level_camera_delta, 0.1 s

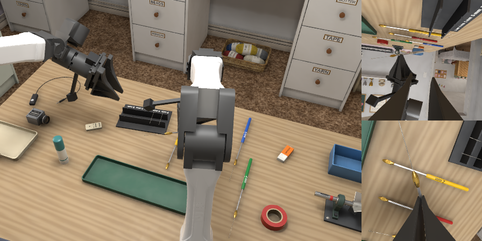R 16 749 698, -6 99 14, -30 -15 94, 3. L -164 715 804, 89 42 -20, 25 -6 97, 28. Camera 1642, 2 71 70, 100 -2 0

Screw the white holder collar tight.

R531510481501471491497 L509507510464479517500
